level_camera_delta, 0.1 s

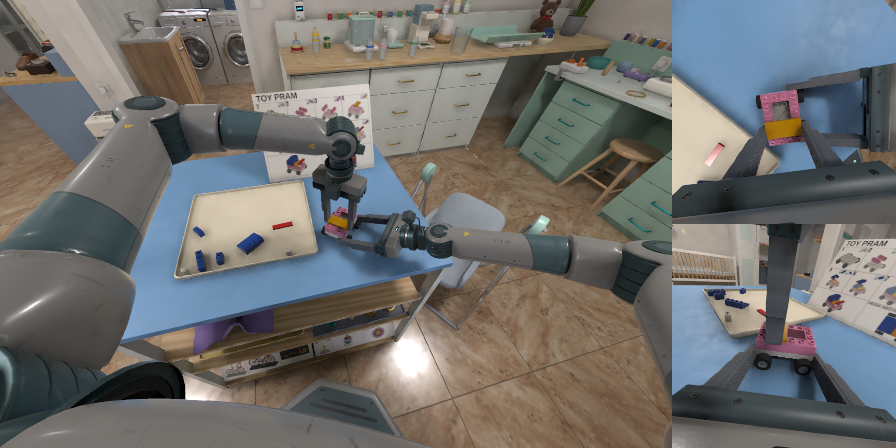R 43 558 465, -84 34 43, 45 0 89, 95. L 8 514 461, 0 100 1, 89 0 -45, 63. Base. Head 12 49. Camera 1379, 0 75 66, 100 0 0

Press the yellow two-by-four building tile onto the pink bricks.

R500501500500500500490 L499508500500500500490 B500500500
